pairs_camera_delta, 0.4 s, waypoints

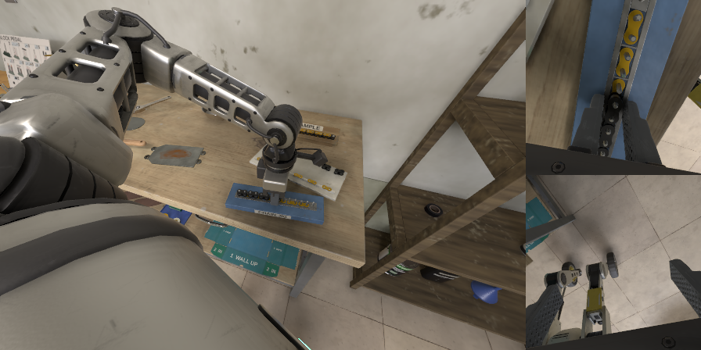R 426 126 148, 0 67 74, 78 46 -42, 110. L 33 56 479, 0 67 74, -21 72 -66, 21. Base. Head 39 48. Camera 429, 0 -67 -74

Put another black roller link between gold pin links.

L: position x=+6 y=-18 z=-11 rotation rx=+0.0 ry=+1.0 rz=+1.1 grip=+3 | base forward=+0 left=+0 turn_left=+0.0
